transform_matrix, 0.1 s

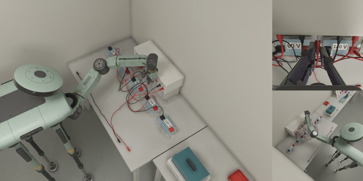R 825 -63 174, -1 0 -100, 2 -100 0, 10. Base. Camera 164 -962 1669, 29 49 -82, 86 -52 0
matrix: 1.000 0.021 -0.012 0.825 0.021 -1.000 0.004 -0.063 -0.012 -0.004 -1.000 0.174; gripper: 0.010
base: 0.000 0.000 0.000

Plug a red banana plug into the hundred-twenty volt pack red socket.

matrix: 1.000 0.022 -0.009 0.829 0.022 -1.000 0.004 -0.062 -0.009 -0.004 -1.000 0.169; gripper: 0.000
